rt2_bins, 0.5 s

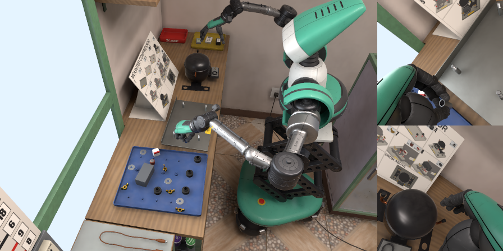R 523 -296 1042, -1 0 -100, 100 0 -1, 96, tips 15 -12 123, 21 106 124, 4 106 125, -13 107 122, -28 104 102. L 510 295 898, 2 1 -100, -94 34 -2, 3, tips 15 -37 125, 24 -57 125, 6 -54 126, -10 -42 58, -22 -41 53. Base. Camera 288 1082 1848, 18 -66 -73, -97 -26 0

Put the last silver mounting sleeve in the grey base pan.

0 128 128 128 128 128 128 0 128 128 128 128 128 128 128 128 128 128 128 128 128 128 128 103 85 120 129 127 91 255 129 130 128 128 127 128 128 126 129 128 128 128 128 128 128 128 128 128
